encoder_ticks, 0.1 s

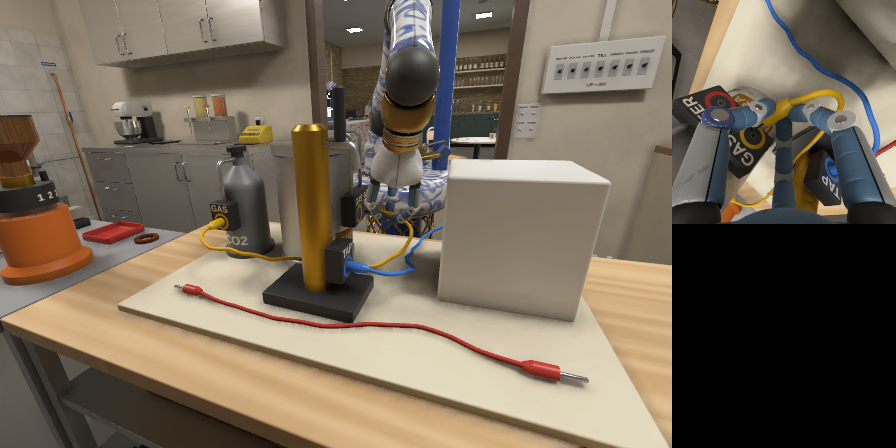R joints -27 45 -10 78 2 81 2, 493 140 922, -34 -21 -92, 90 22 -39, 12, tips 0 -18 147, 8 9 145, -10 6 145. Torso joints 519. Base. Camera 1050 302 1114, -84 -42 -34, -43 90 -4
1746,2556,1933,2937,2070,2967,2069,12,0,-18,147,8,9,145,-10,6,145,519,0,0,2048

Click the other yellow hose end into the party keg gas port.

1750,2557,1937,2933,2071,2972,2059,1,1,10,130,0,-13,134,-3,-11,136,519,0,0,2048
